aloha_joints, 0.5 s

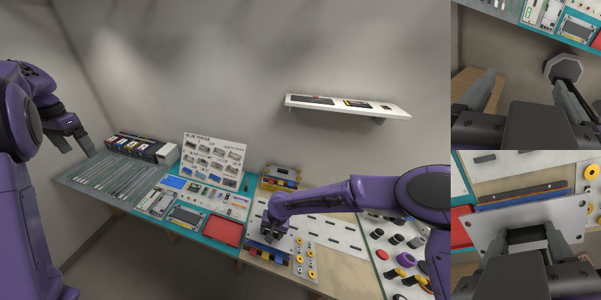R joints 119 10 31 103 -48 -44 81, 462 -106 105, 1 -1 -100, -14 -99 1, 60. L joints 154 6 -53 78 48 -98 -24, 416 569 468, 0 0 -100, 0 -100 0, 94. Torso joints 789. Base. Camera 135 18 765, 78 17 -60, 21 -98 0
[2.679, 0.109, -0.933, 1.357, 0.829, -1.708, -0.427, 1.00, 2.082, 0.169, 0.540, 1.790, -0.840, -0.766, 1.412, 0.63, 0.789, 0.000, 0.000, 0.000]

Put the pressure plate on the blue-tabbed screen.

[2.680, 0.109, -0.933, 1.358, 0.829, -1.707, -0.428, 1.00, 2.055, 0.151, 0.526, 1.778, -0.859, -0.735, 1.415, 0.53, 0.789, 0.000, 0.000, 0.000]
